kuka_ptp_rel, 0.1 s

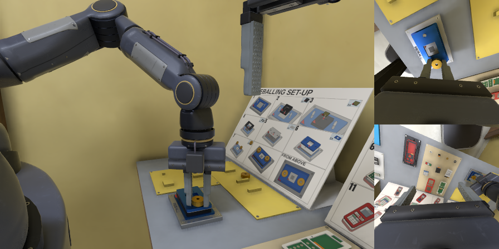R joints 8 -3 -2 110 -21 71 -4, 335 -335 1078, 0 0 -100, 0 100 0, 110. L joints -19 69 30 88 -57 57 -62, 409 -110 843, 0 0 -100, 62 -78 0, 25. Torso joints 535. Base. Camera 125 -402 1078, 65 74 -18, 75 -67 -2

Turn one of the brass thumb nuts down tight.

L: PTP_REL {A1 0.39, A2 0.32, A3 0.71, A4 -0.13, A5 -0.62, A6 0.68, A7 -5.25}
L: GRIP(0.0)
